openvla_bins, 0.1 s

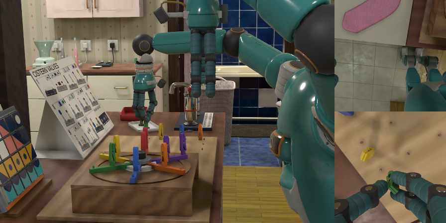R -70 17 1752, 3 98 21, -58 18 -79, 2, tips 0 -11 145, 12 9 147, -12 7 146. L 62 -52 935, 2 98 21, 5 -21 98, 126, tips 0 75 145, 12 -74 147, -12 -74 147. Base. Camera 466, -2 -98 -20

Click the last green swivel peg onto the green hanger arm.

128 127 128 128 128 128 0 128 128 128 128 128 128 128 128 128 128 128 128 128 128 128 255 128 128 128 128 128 128 128 128 128 128 128 128
